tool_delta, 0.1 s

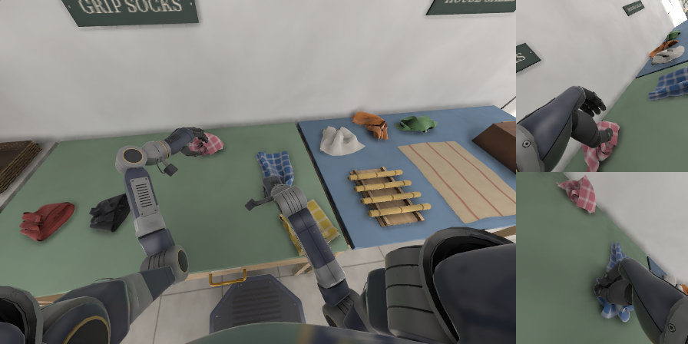R 40 592 345, -2 99 11, -22 -12 97, 0, tips 14 46 125, 21 51 126, 4 47 126, -12 47 122, -28 49 110. L -216 458 479, 32 82 47, -46 57 -68, 37, tips 15 -21 124, 21 -73 125, 4 -73 125, -12 -73 121, -28 -76 110. Base. Camera 1408, 0 79 61, 100 0 0

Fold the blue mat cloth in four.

R501494501501500501500t503517493i498486495m501495497r500500500l500501500 L500500500500500500501t500500500r500500500l500500500 B500500500
